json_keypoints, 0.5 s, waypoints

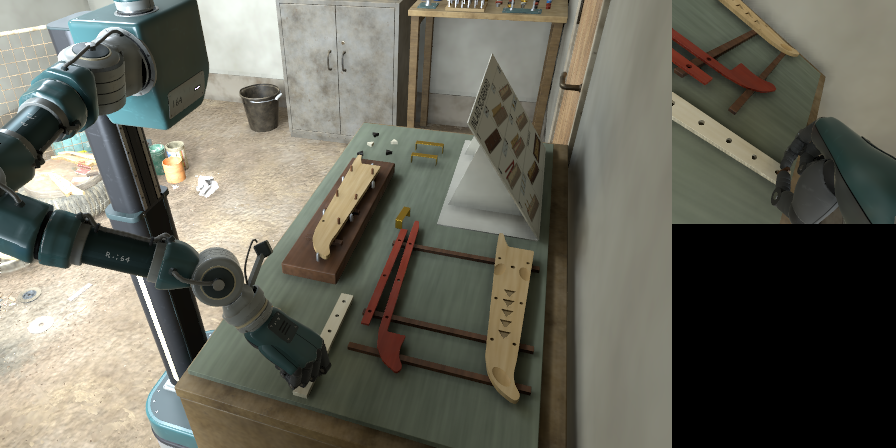R 501 -387 36, -1 0 -100, 100 -1 -1, 0, tips 17 36 105, 19 53 107, 7 45 64, -10 41 58, -21 41 52. Base. Camera 747 -844 700, -29 76 -59, 94 32 -4
{"arm": {"points": [502.7, -387.0, 155.8, 491.5, -386.7, 35.9, 511.5, -386.9, 35.7], "thumb": [17.3, 36.3, 105.3], "index": [19.0, 53.2, 107.5], "middle": [6.6, 44.5, 64.3], "ring": [-10.2, 41.2, 57.9], "little": [-21.4, 41.2, 52.4]}, "base": [0.0, 0.0, 0.000]}

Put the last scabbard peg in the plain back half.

{"arm": {"points": [477.4, -287.3, 190.2, 466.3, -288.3, 70.3, 486.2, -286.1, 70.1], "thumb": [18.4, 38.4, 104.1], "index": [19.8, 50.5, 105.8], "middle": [6.6, 44.5, 64.6], "ring": [-10.4, 41.3, 57.8], "little": [-20.8, 41.0, 52.5]}, "base": [0.2, 0.2, 0.000]}
